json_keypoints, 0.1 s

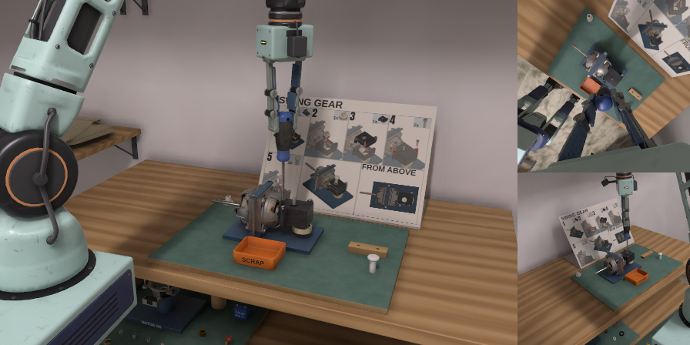R 508 -209 289, 0 0 -100, 76 -65 0, 31. Base. Camera -453 -464 533, 90 29 -34, 30 -95 0
{"arm": {"points": [508.3, -209.9, 409.2, 488.8, -193.0, 289.3, 527.3, -225.8, 289.1]}, "base": [0.0, 0.0, 0.000]}

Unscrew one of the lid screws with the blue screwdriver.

{"arm": {"points": [507.6, -209.0, 404.2, 495.7, -206.4, 284.3, 516.8, -210.4, 284.1]}, "base": [-0.1, 0.0, 0.000]}
